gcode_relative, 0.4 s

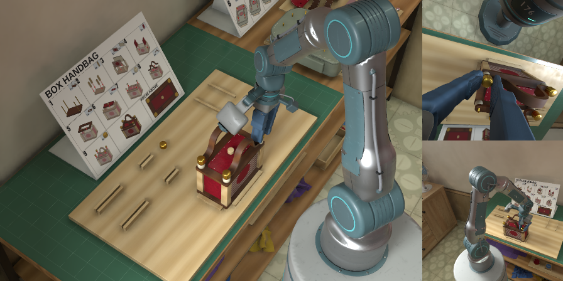R 398 -72 165, -2 15 -99, -13 98 15, 21. Camera -260 774 1404, 45 -46 -76, -71 -70 0

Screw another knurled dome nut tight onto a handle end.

G91 G1 X7.9 Y-3.0 Z0.0 A0.5 B0.3 C-46.2 S0.4
